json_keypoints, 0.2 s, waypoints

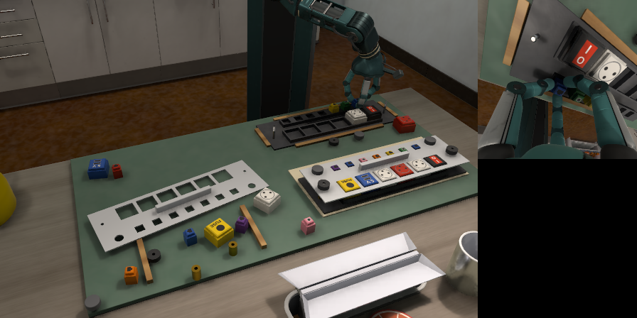R 132 313 796, 7 -8 -99, 64 -76 11, 21, tips 0 -14 150, 18 10 152, -18 11 152. Base. Camera 1344 349 1457, -75 -27 -61, -33 94 -1
{"arm": {"points": [124.0, 322.6, 915.8, 118.7, 328.2, 794.3, 145.1, 297.2, 798.6], "thumb": [0.0, -14.5, 149.6], "index": [17.9, 10.3, 152.0], "middle": [-18.3, 10.5, 151.7]}, "base": [0.0, 0.0, 0.000]}

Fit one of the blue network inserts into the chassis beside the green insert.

{"arm": {"points": [126.8, 329.9, 949.2, 122.2, 337.1, 827.6, 148.1, 303.9, 832.0], "thumb": [0.0, -15.9, 149.1], "index": [18.8, 10.8, 150.9], "middle": [-19.2, 11.0, 150.7]}, "base": [0.1, 0.0, 0.000]}
